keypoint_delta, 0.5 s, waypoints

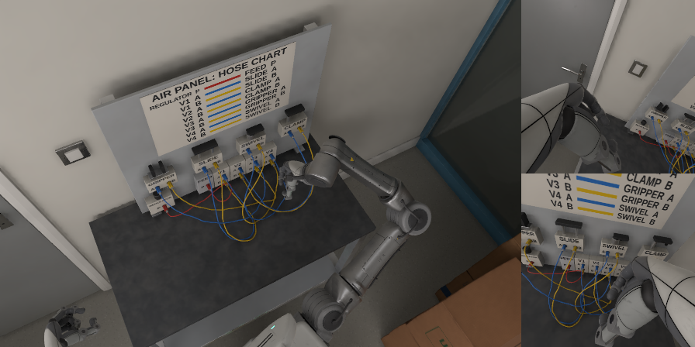R 101 1238 659, -30 92 -25, -19 20 96, 13, tips 16 30 122, 18 71 123, 7 47 80, -11 43 71. L -406 1149 245, 50 59 64, 82 -8 -57, 13, tips 16 -30 122, 18 -72 123, 7 -47 80, -11 -43 71. Base. Camera 1598, 2 87 50, 100 -2 0

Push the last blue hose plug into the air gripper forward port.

R503499501503500500503500500t500500500i500500500m500500500r500500500 L500500500495501502503500497t500500500m500500500r500499499 B500500500
